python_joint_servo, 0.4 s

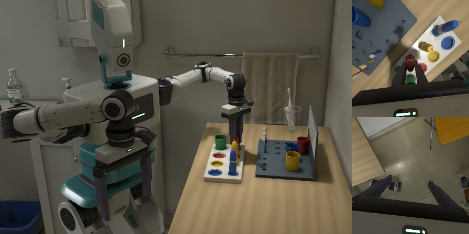R joints 126 49 -110 77 -69 103 -154, 497 -353 250, 0 0 -100, 0 -100 0, 128. L joints 77 98 -70 127 -84 95 -159, 298 422 94, 0 0 -100, -15 -99 0, 26. Torso joints 286. Base. Camera 1215 -937 816, -64 69 -35, 74 67 -4
right.servo_j([2.205, 0.860, -1.920, 1.345, -1.209, 1.802, -2.685])
right.gripper.move(0.128)
left.servo_j([1.352, 1.707, -1.216, 2.210, -1.463, 1.664, -2.779])
left.gripper.move(0.026)
torso.move(0.286)
base.move(0.000, 0.000, 0.000)

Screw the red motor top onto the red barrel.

left.servo_j([1.351, 1.707, -1.214, 2.210, -1.463, 1.664, -2.814])
left.gripper.move(0.041)
